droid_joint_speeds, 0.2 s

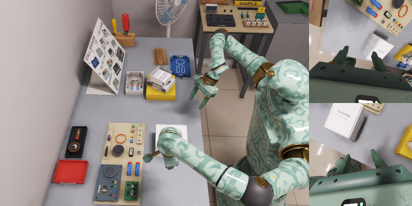R joints 115 55 -84 138 -123 95 -161, 433 -151 183, 38 24 -89, 60 -80 4, 61. L joints 134 35 -115 81 -81 94 -155, 576 180 217, -1 -26 -97, 25 -94 25, 70. Torso joints 230. Base. Camera 619 699 1126, 1 -66 -75, -100 -3 1

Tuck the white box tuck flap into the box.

done
